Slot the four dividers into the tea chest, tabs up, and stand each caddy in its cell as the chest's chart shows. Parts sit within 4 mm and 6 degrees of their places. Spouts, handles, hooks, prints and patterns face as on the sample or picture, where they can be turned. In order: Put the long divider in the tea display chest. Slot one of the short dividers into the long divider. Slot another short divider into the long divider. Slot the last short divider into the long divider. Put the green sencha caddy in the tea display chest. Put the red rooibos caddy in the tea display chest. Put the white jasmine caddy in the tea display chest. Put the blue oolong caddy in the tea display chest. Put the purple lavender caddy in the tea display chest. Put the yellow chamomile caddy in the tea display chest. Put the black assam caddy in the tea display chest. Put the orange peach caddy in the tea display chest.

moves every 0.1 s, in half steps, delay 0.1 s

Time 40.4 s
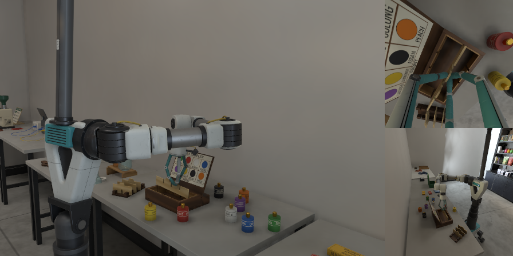C509 R487625617492599511427502431001t500492699i505504699m496504699e534549531

R504498505
R498498501499500498500
R494498496
R491498495499498498500
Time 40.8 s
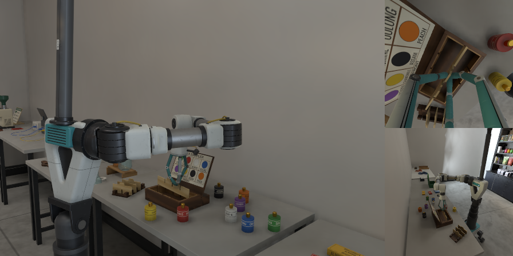C509 R487625617493599511427502431001t500492699i504504699m496504699e534549531

R495498493497496499500
R495500498493496494500
R496504502492498491500
R495502504495502493500
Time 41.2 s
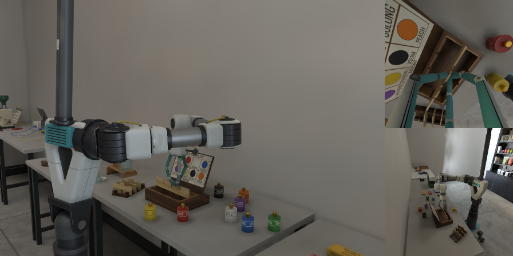C509 R487625616495600508429502430001t500492699i505504699m496504699e534549532

R498500501
R500498500500504500500
R501498502500506500500
R499498503500502500500
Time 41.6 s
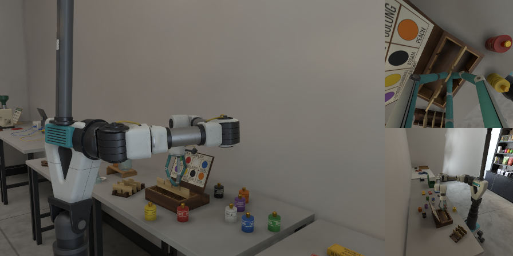C509 R487626617497600507427502431001t500492699i504504699m496504699e533548535

R496498500500498500500
R492498497500494500500
hold
R496500500499498498500
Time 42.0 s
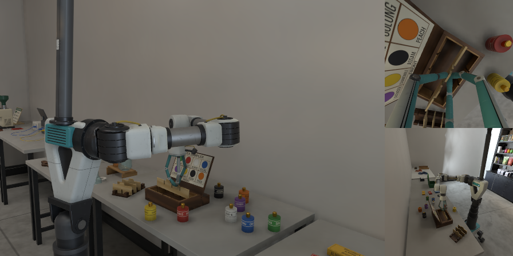C509 R487626617496600506428502430001t500492699i504504699m496504699e533548535

R498500501499502498500
R499498503499504498500
R499496503500506500500
R498498501500502500500
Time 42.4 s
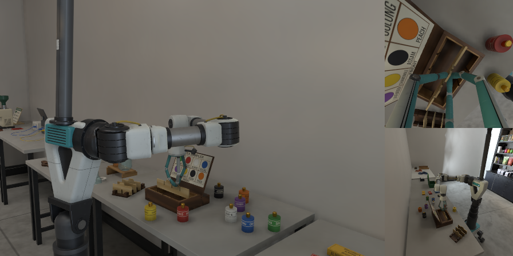C509 R487626617497600506427502431001t500492699i504504699m496504699e532548536

R496500500501498502500
hold
R497500499
hold
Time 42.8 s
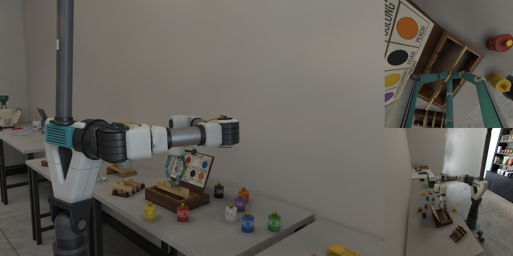C509 R487626617496600506428502431001t500492699i504504699m496504699e533549536

R497498499
hold
R497498499
R497504499502500499500
R497512497504500500500
R497520497
R497524497
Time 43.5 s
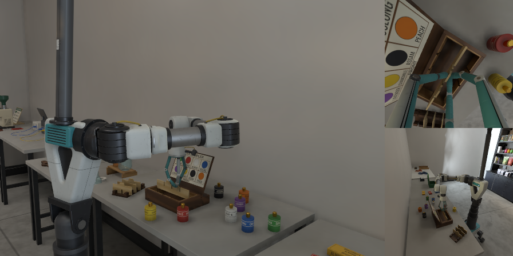C509 R487627617496600507428502431001t500492699i504504699m496504699e533549535

R497526499
R498528501
R498524501
R497520499e498506501
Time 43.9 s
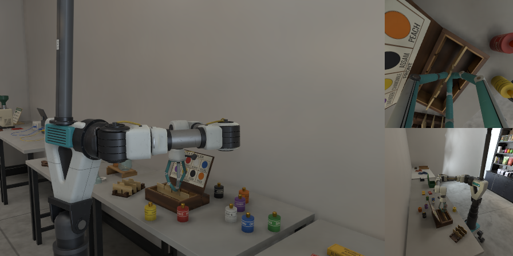C509 R487632617496600508428503431001t500492699i504504699m496504699e533552534

R496514500
R497510499t500511496i487491494m512492494
Rt500504499i496497499m504497499
Rt500499500i501500500m499500500
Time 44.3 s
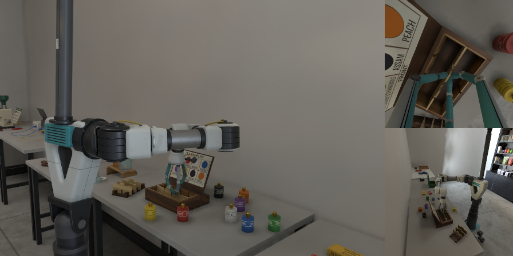C509 R487636617496600508428503431001t500491699i505504699m496504699e533553535

Rt500499500i501501500m499500500
Rt500498500i502501500m498501500
Rt500498500i502501500
Rt500496500i503501500m496502500
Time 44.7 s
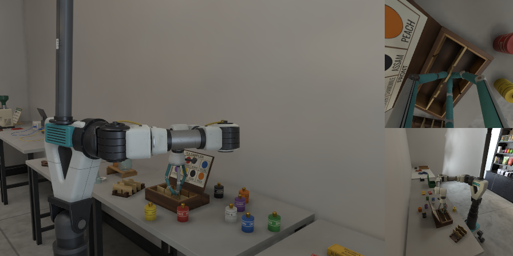C509 R487636617496600508428503431006t500489699i507506699m494506699e533553534

Rt500497500
Rt500499500i503501500m496502500
Ri503501500m497500500
hold
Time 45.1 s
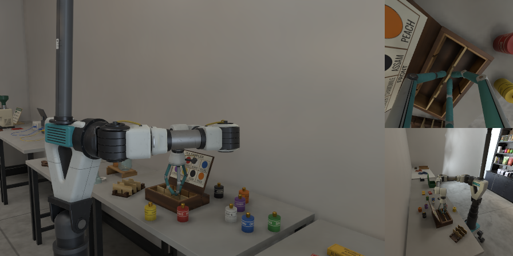C509 R487636617496600508428503431013t500486699i510507699m490508699e533553534

R496496500i502500500
R496494500m499500500
hold
Rt500499500
hold
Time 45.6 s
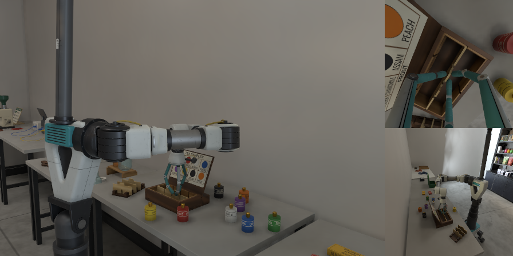C509 R487636617496600508428503431015t500486699i512507699m488507699e533553535

hold
R497478499t500497500i503501500m497501500
R496458502
R484448509
R468452523499496498500
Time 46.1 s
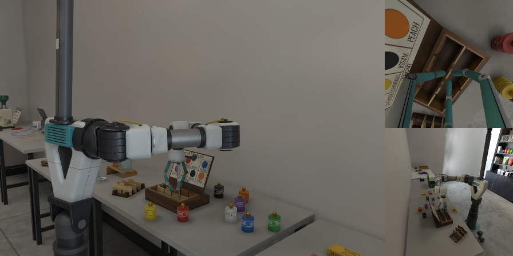C509 R487631617496600508428503431021t500483699i515508699m485508700e533551534

R442464543497490499500
R422472560497486497500
R404480575497484497500
R395482579497482497500e432490610
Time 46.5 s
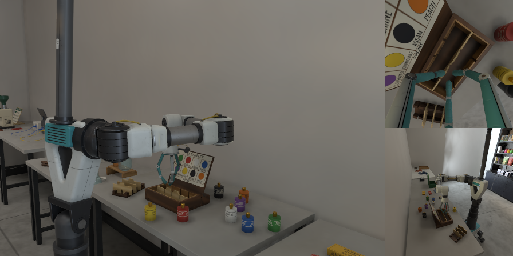C509 R476625625496600506432502427022t500483699i515508699m485508700e528548544

R392486582497482497500e422488611
R394486581497482497500
R392486582497482497500
R391486580499482498500
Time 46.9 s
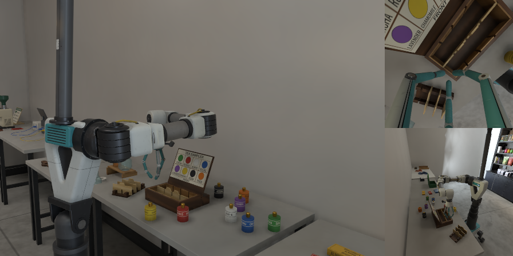C509 R458623640498600503441501419022t500483699i515508699m485508700e514546565

R392488582499482498500
R393490580498482496500
R398494577498482496500
R404498570498482496500
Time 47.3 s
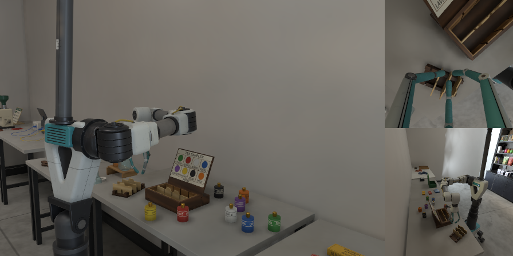C509 R438621655499600500451500413022t500483699i515508699m485508700e495546582

R424510555499486498500
R445522539501490497500
R470532522502496499500
R486536508
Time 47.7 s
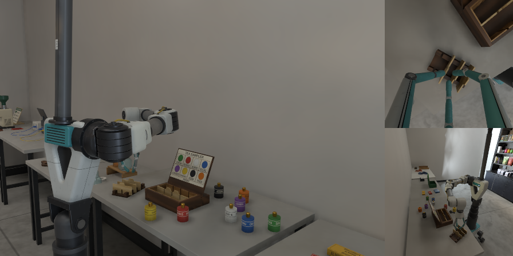C509 R426624665501600499458499409022t500483699i515508699m485508700e477547591

R496526502
hold
hold
hold
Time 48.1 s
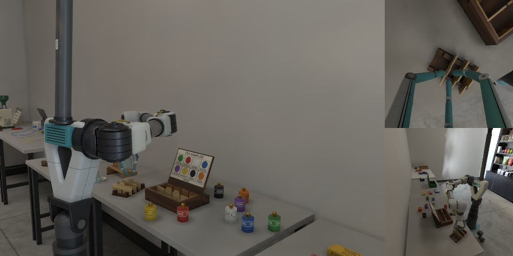C509 R425628665500600500458500409022t500483699i515508699m485508700e475550592

R498510496
R500522496502498499500
R500530496
R499530498t500503500i497499500m503499500
R498524501t500505500i496498500m505498500
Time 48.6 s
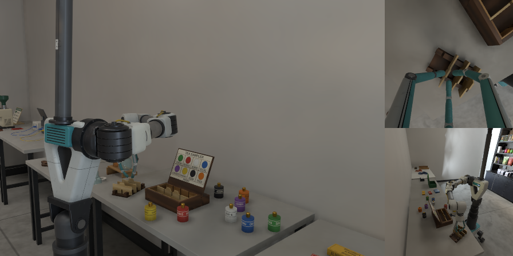C509 R425632665500600500459500409022t500483699i515508699m485508700e475552592

R498518501i496498500
Rt500505500i496498500m504497500
Rt500505500i496498500m504497500
Rt500505500i496498500m504497500
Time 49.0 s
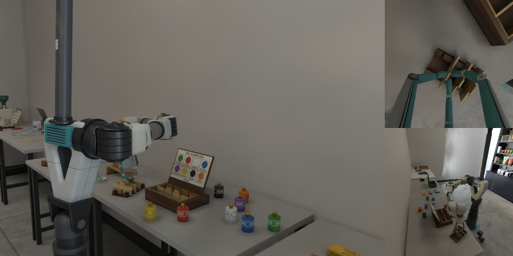C509 R425635665500600500459500409011t500488699i511506699m490506700e475554592

Rt500499500i496497500m500499500
Rt500499500i495497500
R497496499i495496500
R497480499t500503499i498498499m503499499
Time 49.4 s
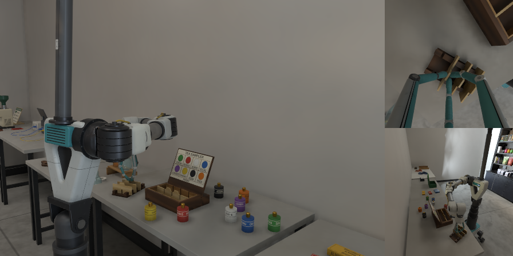C509 R425635665500600500459501409007t500488700i506504700m491505700e475554592

R501460497t500508497i494495496m509495496
R514446492500492500500t500512495i489492493m514492494
R529442485500482500500t500513495i485490493m514491494
R545448478499470498500
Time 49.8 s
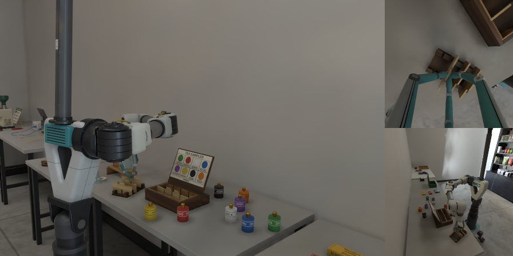C509 R426630665500600500460501408002t500490699i504503699m495504698e476551591

R553454472499462498500i486491494m513491494
R561458469499456498500i487491494
R564462468497454499500
R565468463498454496500
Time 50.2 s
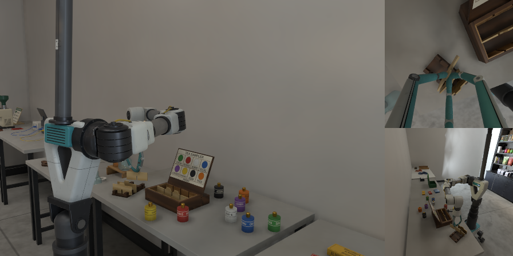C509 R435622661501600501481501402001t500490699i504503699m495504698e486546587

R561474460498454496500
R560482457498454496500
R558486453499456498500
R557490451499456498500
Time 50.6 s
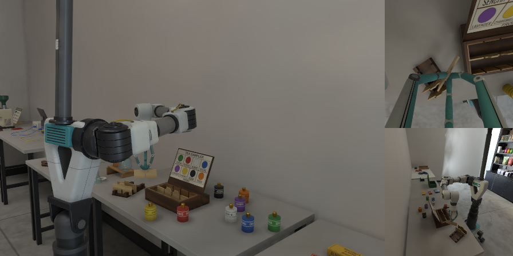C509 R447617654503600501510500400001t500490699i504503699m495504698e496543580

R556492449499456498500
R556494449499454498500
R557494451499454498500
R555496452501454497500
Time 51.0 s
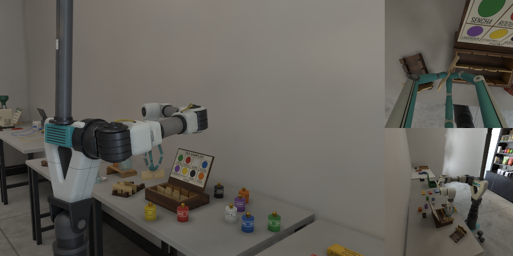C509 R458616645503600502537500407001t500490699i504503699m495504698e508542571

R554500453501456497500
R551506456499460498500
R545514463499466498500
R529526476499478498500
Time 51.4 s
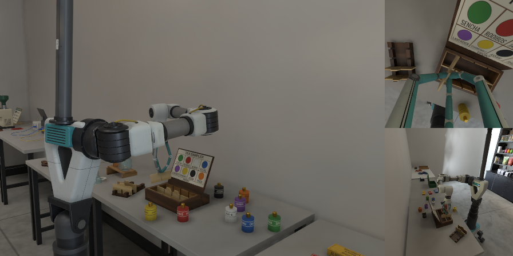C509 R469616636504600504561500421001t500490699i504503699m495504698e517543561

R512532488
R500524496
hold
hold
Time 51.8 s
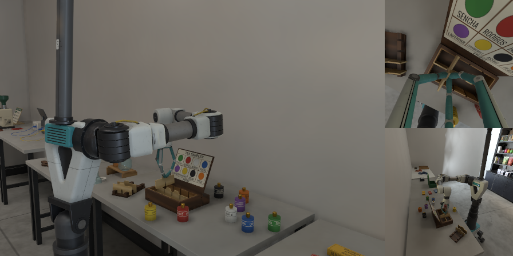C509 R473621633504600504569500427001t500490699i504503699m495504698e520545558

hold
R497502499506498499500
R497506497510496498500
R496508495510498498500
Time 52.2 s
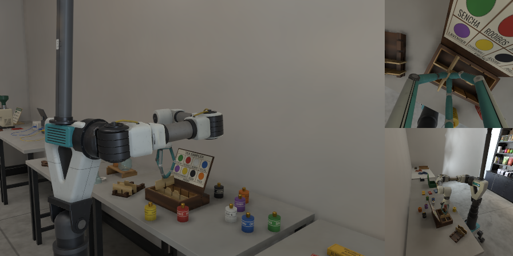C509 R473622633504600506569501428001t500490699i504503699m495504698e520546557

R493508494507500497500
R496504495
R498500495
R501498493e505494491
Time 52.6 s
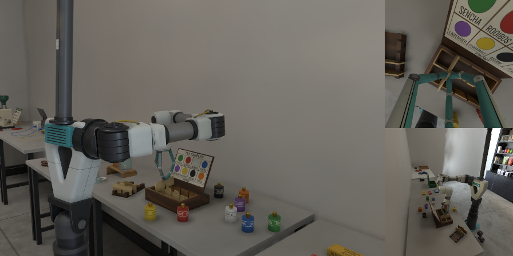C509 R473623633506599510570503428001t500490699i504503699m495504698e522546556

R501498493
R498498496
R494498501
R491498504
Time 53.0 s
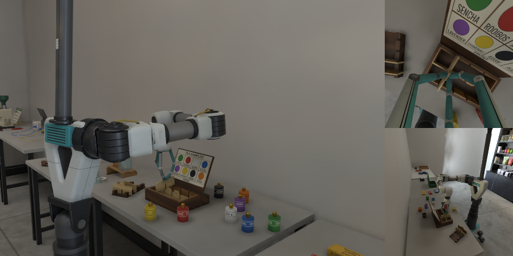C509 R473623632506599510570503428001t500490699i504503699m495504698e522545555

R489498505i487492494
R494498501
R498498496
R503498492
